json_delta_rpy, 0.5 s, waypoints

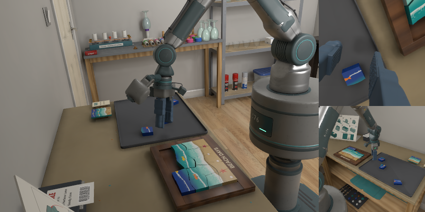R 622 39 64, 17 13 -98, 71 67 22, 50. Base. Camera 856 878 515, -25 -88 -40, -95 30 -8

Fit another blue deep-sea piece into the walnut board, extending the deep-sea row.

{"arm": {"position": {"x": -27.2, "y": -115.7, "z": -11.6}, "rotation": {"roll": -0.6, "pitch": 1.1, "yaw": -38.0}}}
